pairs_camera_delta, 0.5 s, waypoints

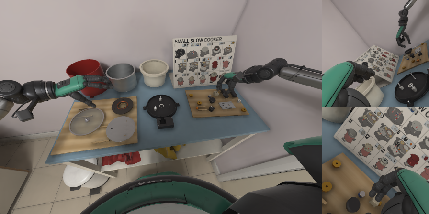R 330 -87 577, -2 61 79, -26 -77 58, 27, tips 15 26 125, 23 68 126, 7 68 125, -10 40 66, -22 39 60. L -245 -46 442, 51 28 81, -72 66 22, 96, tips 15 12 123, 21 -106 124, 4 -106 125, -13 -107 122, -28 -104 102. Base. Head -9 48. Camera 513, 1 -62 -79

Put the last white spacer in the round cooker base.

R: position x=+164 y=-10 z=+26 rotation rx=-0.6 ry=+3.5 rz=+4.4 grip=+1 thumb thumb_x=+0 thumb_y=+0 thumb_z=+0 ring ring_x=+0 ring_y=+0 ring_z=-1 little little_x=+0 little_y=+0 little_z=+0 | L: position x=+0 y=+0 z=+0
